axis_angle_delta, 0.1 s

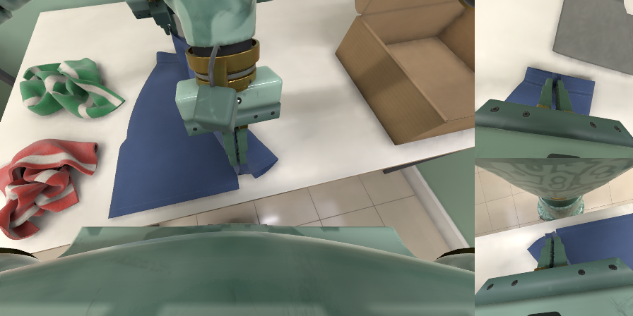R 317 1 123, -37 -9 -93, -24 97 0, 4. L 696 179 95, 46 11 -88, 23 -97 0, 9. Base. Head 0 69. Camera 221 0 362, 36 0 -93, 0 -100 0

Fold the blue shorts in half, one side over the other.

right position: 0.0 0.0 0.0; gripper: 0.6
left position: 0.2 -0.9 0.0; rotation: 0.43 -0.86 -0.27 0.1; gripper: 0.6
base: -0.1 0.8 0.0
head: 0.0 -0.1
